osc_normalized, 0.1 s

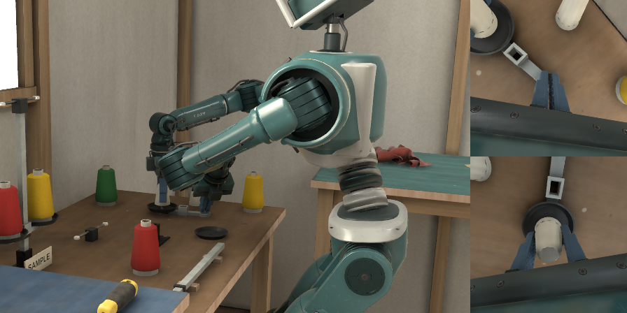R 507 -165 49, -1 1 -100, -47 88 1, 39. L 383 -182 27, 34 -45 -83, -80 -61 0, 5. Base. Camera -166 1551 550, 25 -95 -20, -96 -27 4

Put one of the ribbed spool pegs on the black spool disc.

[0.002, -0.001, -0.011, 0.000, 0.000, 0.000, 0.48, 0.000, 0.000, 0.000, 0.000, 0.000, 0.000, 0.99, 0.000, 0.000, 0.000]
